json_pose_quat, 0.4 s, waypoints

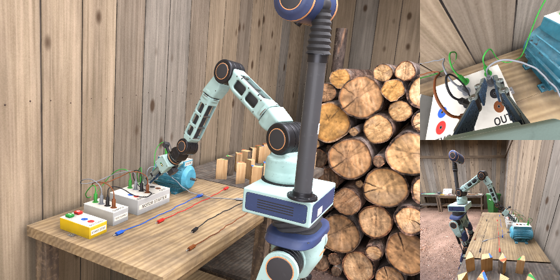R 692 -124 95, 74 -9 -67, -11 -99 1, 20. Base. Camera -439 1335 646, 49 -85 -19, -86 -51 6
{"arm": {"position": [0.692, -0.124, 0.095], "rotation": [0.026, 0.913, -0.049, 0.405], "gripper": 0.020}, "base": [0.000, 0.000, 0.000]}

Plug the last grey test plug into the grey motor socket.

{"arm": {"position": [0.680, -0.123, 0.106], "rotation": [0.026, 0.915, -0.049, 0.400], "gripper": 0.031}}
